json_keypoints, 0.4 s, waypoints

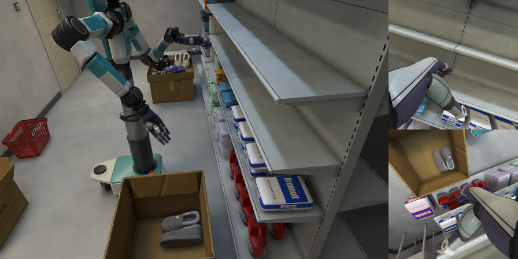R 262 -633 923, 61 -66 -43, 4 57 -82, 93, tips 15 -20 116, 21 114 113, 4 115 117, -13 116 113, -28 111 91. L 507 11 1117, 53 -66 -52, -83 -51 -20, 93, tips 15 10 122, 21 -103 119, 4 -105 123, -13 -106 119, -28 -101 98. Camera 385 -1525 1559, 2 83 -56, 100 -6 -6
{"right": {"points": [189.0, -553.6, 974.8, 260.2, -665.4, 969.2, 264.7, -600.7, 876.6], "thumb": [14.7, -20.5, 116.0], "index": [21.2, 113.8, 112.7], "middle": [4.1, 115.2, 116.9], "ring": [-12.6, 116.3, 113.0], "little": [-28.4, 111.2, 91.3]}, "left": {"points": [443.0, 90.6, 1179.6, 460.0, -18.2, 1105.6, 554.4, 39.9, 1128.4], "thumb": [15.0, 9.7, 122.0], "index": [21.3, -103.4, 119.1], "middle": [4.0, -104.9, 122.9], "ring": [-12.6, -105.6, 119.4], "little": [-28.4, -101.5, 98.4]}}

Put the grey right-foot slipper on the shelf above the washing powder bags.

{"right": {"points": [185.6, -499.6, 906.6, 244.4, -601.8, 845.8, 252.1, -502.7, 791.9], "thumb": [14.7, -20.6, 115.9], "index": [21.3, 114.2, 113.4], "ring": [-12.6, 116.5, 112.4], "little": [-28.8, 111.9, 90.8]}, "left": {"points": [442.9, 90.7, 1179.5, 460.0, -18.2, 1105.6, 554.3, 40.0, 1128.4]}}
